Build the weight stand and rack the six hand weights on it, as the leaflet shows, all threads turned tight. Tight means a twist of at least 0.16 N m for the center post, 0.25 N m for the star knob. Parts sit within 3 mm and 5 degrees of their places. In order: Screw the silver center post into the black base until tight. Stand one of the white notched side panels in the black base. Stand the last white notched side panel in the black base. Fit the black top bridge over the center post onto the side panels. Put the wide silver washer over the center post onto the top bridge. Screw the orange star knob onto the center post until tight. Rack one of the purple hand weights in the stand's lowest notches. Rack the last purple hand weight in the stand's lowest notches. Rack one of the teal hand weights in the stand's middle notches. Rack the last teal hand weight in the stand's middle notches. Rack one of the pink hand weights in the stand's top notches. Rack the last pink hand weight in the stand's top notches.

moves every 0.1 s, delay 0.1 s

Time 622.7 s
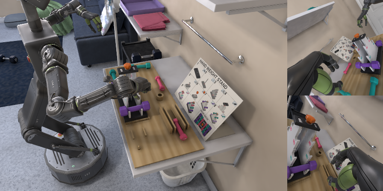C541 R493665446514596526543470585033t515523624i524571626m506571626r490540566l479539560e411656410 L420649587540589476424546546033t515478624i524429625m506430625r490459565l479461559e332652655

R505468488510481497500
R504472490508484498500
R503477492506488498500
R501487495503494499500
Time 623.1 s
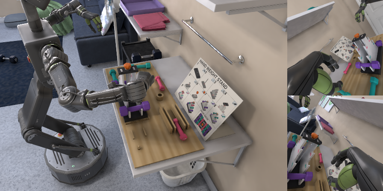C541 R495652442509590543517456588033t515523624i524571626m506571626r490540566l479539560e424645414 L420649587540589476424546546033t515478624i524429625m506430625r490459565l479461559e332652655

hold
R498499500
hold
hold
B500496498
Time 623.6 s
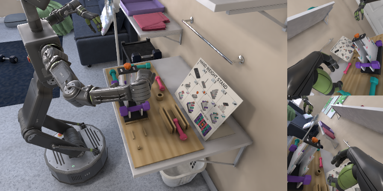C541 R496648440506588547510453588033t515523624i524571626m506571626r490540566l479539560e428641416 L420649587540589476424546546033t515478624i524429625m506430625r490459565l479461559e332652655

B500489495
B501480492
B501472489
B501465486
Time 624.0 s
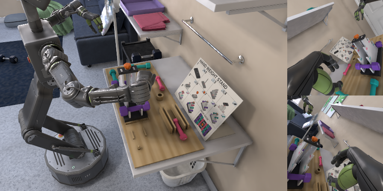C541 R497647435507588546511453588033t515523624i524571626m506571626r490540566l479539560e429641412 L422649584540588475425547546033t515478624i524429625m506430625r490459565l479461559e336652652

B500459484
B500454482
B501450479
B501447478
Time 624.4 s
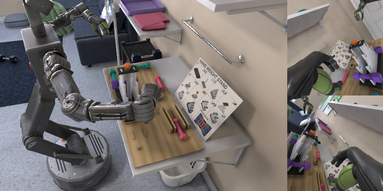C541 R502648412509588546515453587033t515523624i524571626m506571626r490540566l479539560e433641393 L435649564538589474427547550033t515478624i524429625m506430625r490459565l479461559e352652637

B501444477
B500443477
B500443476
B501444477
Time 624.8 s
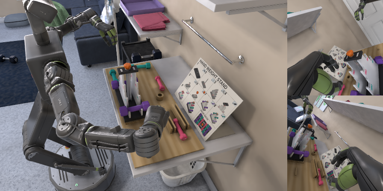C541 R507648380512588545521453586033t515523624i524571626m506571626r490540566l479539560e436641366 L451649537536589471431546555033t515478624i524429625m506430625r490459565l479461559e372652615

B501447478
B500450479
B500454481
B501460484
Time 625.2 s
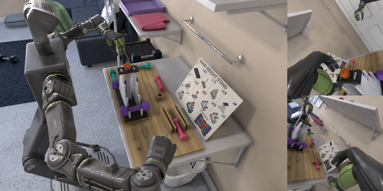C541 R509648352515588545527453584033t515523624i524571626m506571626r490540566l479539560e437642340 L463649512534589469434546559033t515478624i524429625m506430625r490459565l479461559e391652593

B501466486
B501473489
B500480492
R498497503 B500488495
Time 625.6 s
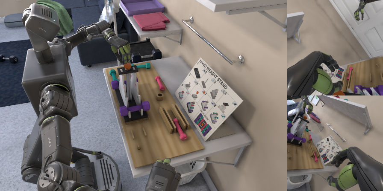C541 R510648329518588544531453582033t515523624i524571626m506571626r490540566l479539560e437642323 L472649490533589467437546563033t515478624i524429625m506430625r490459565l479461559e402652578

hold
hold
hold
hold
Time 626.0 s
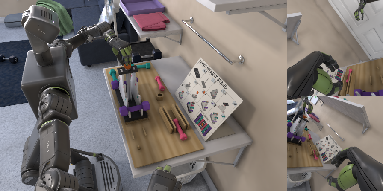C541 R509648325518588544532453582033t515523624i524571626m506571626r490540566l479539560e437642320 L473649487533589467438546563033t515478624i524429625m506430625r490459565l479461559e404652575

hold
hold
hold
hold
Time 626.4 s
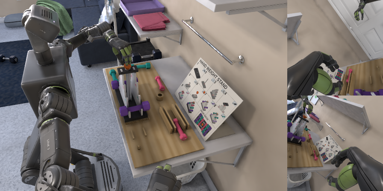C541 R509648325518588544532453582033t515523624i524571626m506571626r490540566l479539560e437641320 L473649487533589467438546563033t515478624i524429625m506430625r490459565l479461559e405652575

hold
hold
L499500514501494501500t500501500i500499500m500498500
L500501528502486502500
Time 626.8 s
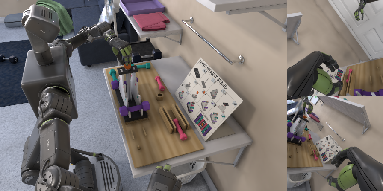C541 R509648325518588544532453582033t515523624i524571626m506571626r490540566l479539560e437641320 L473649487533589467438546563033t515478624i524429625m506430625r490459565l479461559e404652575

L499501539502481502500
L499501546502479503500
L500502549502477504500
L501502549502476504500
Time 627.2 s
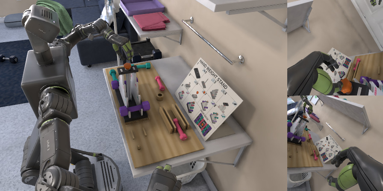C541 R509648325518588544532453582033t515523624i524571626m506571626r490540566l479539560e437641320 L473650501536590477424543549035t515478624i524428625m506428625r490459565l479461559e392649578

L501502550502476504500
L501502550502476504500
L502503551501476505500
L502504551500475505500
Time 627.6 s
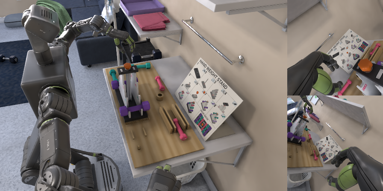C541 R509648325518588544532453582033t515523624i524571626m506571626r490540566l479539560e437641320 L474651526535593494408536515036t515479624i524428625m506428625r490459565l479461559e381645579

L503508550500474505500
L504512548500474505500
L505516547499474505500
L506519545499473505500
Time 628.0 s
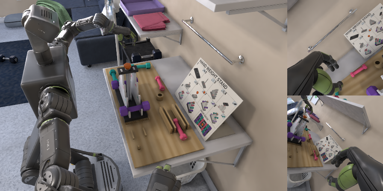C541 R509648325518588544532453582033t515523624i524571626m506571626r490540566l479539560e437641320 L475655548528596506407528478036t515479624i524428625m506428625r490459565l479461559e379645579

L507523542499473505500e516505499
L508527538498473505500
L509530536497473504500
L510534534497473503500
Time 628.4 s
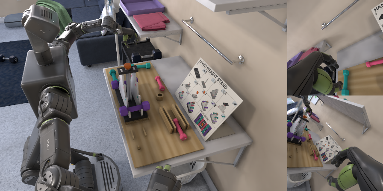C541 R509648325518588544532453582033t515523624i524571626m506571626r490540566l479539560e437641320 L477664565518598512419521445036t515479624i524428625m506428625r490459565l479461559e385648579

L511537532497473503500
L511540529496473503500
L511542527496474503500
L511543526496474502500
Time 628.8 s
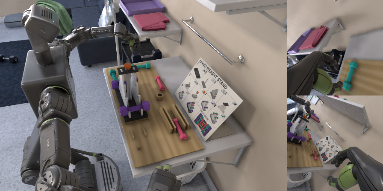C541 R509648325518588544532453582033t515523624i524571626m506571626r490540566l479539560e437641320 L482681582506599511452513413036t515479624i524428625m506428625r490459566l479461559e395654577

L511543526495474501500e528514489
L511542525495474501500
L510537523496477500500
L508533519497480500500
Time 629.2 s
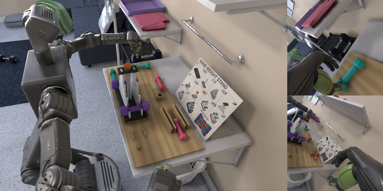C541 R509648325518588544532453582033t515523624i524571626m506571626r490540566l479539560e437641320 L487700593500600505490505401036t515479624i524428625m506428625r490459566l479461559e408661572

L505526515497484499500
L504519511498488499500
L501509507
L500502502
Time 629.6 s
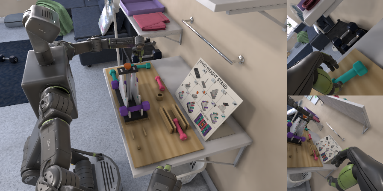C541 R509648325518588544532453582033t515523624i524571626m506571626r490540566l479539560e437641320 L490712599500600500514500401036t515479624i524428625m506428625r490459566l479461559e417665566

L499499501500500500500
hold
L499499500
L499502500
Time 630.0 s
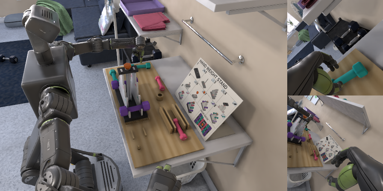C541 R509648325518588544532453582033t515523624i524571626m506571626r490540566l479539560e437641320 L490713600500600500517500401036t515479624i524428625m506428625r490459566l479461559e418665566

L497514502
L496526503500499499500
L497529502
L498526502t500495500i500505500m500506500
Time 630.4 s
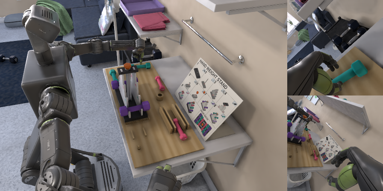C541 R509648325518588544532453582033t515523624i524571626m506571626r490540566l479539560e437641320 L490718601500600500517500401036t515479624i524428625m506428625r490459566l479461559e417668565

L499521501t500497500i500502500m500502500
L498515501t502483496i499508498m500508497r500500499l500500499
L499507500t500497500i500505500m500505500r500500501l500500501
Lt500503501i500503501m500504501
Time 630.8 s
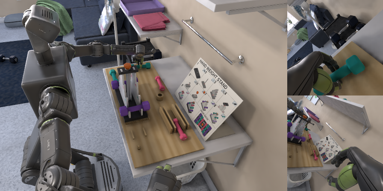C541 R509648325518588544532453582033t515523624i524571626m506571626r490540566l479539560e437641320 L490728601500600500518500402029t515475624i524431625m506431625r490459565l479461559e418672563

L499500501499500500500t501493499i500503500m500503500r501500500l501500500
L499501500t503474491i498510496m500510495r500500497l500500497
L499498500t505459481i498517493m499516491l501500497
L499486500t505461481i498517493m499517491r500500497e499492504
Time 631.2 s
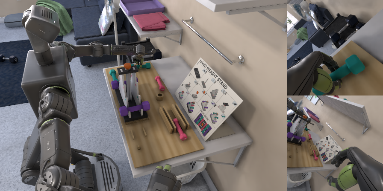C541 R509648325518588544532453582033t515523624i524571626m506571626r490540566l479539560e437641320 L489730601500600500518500402022t515472624i523435625m506435625r490459565l479461559e418672563

L497472500499500500500t505460481i497520493m499520491r500500497l501499497
L489463496494499498500i497521493
L478462490488498497500r500500497
L468464485482497497500t504461480i498522491r500500497l500500498
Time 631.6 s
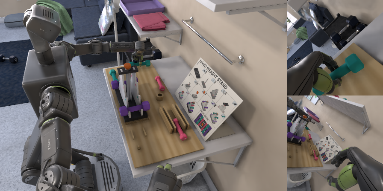C541 R510648326518588544532453582033t515523624i524571626m506571626r490540566l479539560e437641320 L489723600500600497518497402021t516470624i523434625m506434625r490459562l479460556e415668566

L463468481478497496500
L463471478477497496500i497522491r500499497l500500498
L465471475476497496500e464489512
L468472469476497495500e464488510
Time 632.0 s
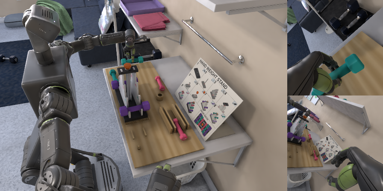C541 R509648325518588544532453582033t515523624i524571626m506571626r490540566l479539560e437641320 L475710592506595470521470407020t515469624i524434625m506434625r490459559l479460553e399664574

L471474463477498495500m499522490r500499499l500499499e465489508
L477477457479498495500e471491505
L483480453480498495500e476493503
L491483449483498496500t505463481m497523489r499499499l500499499e484497501
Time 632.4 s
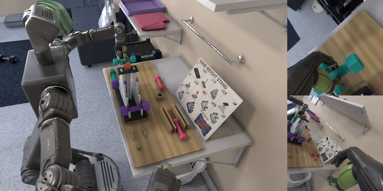C541 R509648326518588544532453582033t515523624i524571626m506571626r490540566l479539560e437641320 L462699573516577438521436426020t515469623i524434625m508433626r490458557l478459552e384660577

L497486448485498497500e493500500
L503489447488499497500
L507493448490499497500
L509495451492499497500
